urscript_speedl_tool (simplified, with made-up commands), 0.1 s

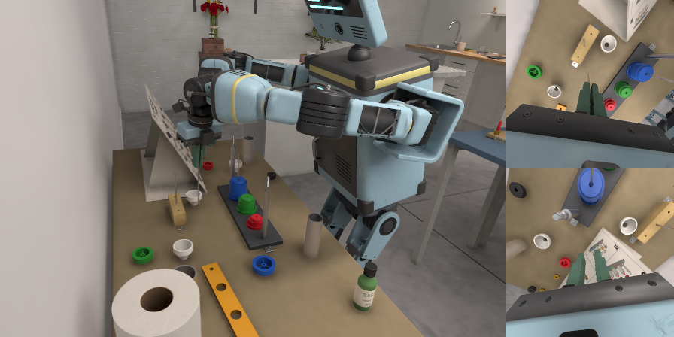R -121 440 1078, 0 100 0, -40 0 -91, 18. L -135 413 856, -10 99 11, 77 1 63, 3. Base. Camera 1513, 2 45 89, 100 -4 0

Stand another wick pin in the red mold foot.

right: speedl(in_tool([0.000, 0.000, 0.000, 0.00, 0.00, 0.00]), a=5)
right: rq_move(214)
left: speedl(in_tool([-0.148, 0.157, -0.028, 0.02, 0.02, 0.02]), a=5)
left: rq_move(254)
set_base([0.000, 0.000, 0.00])
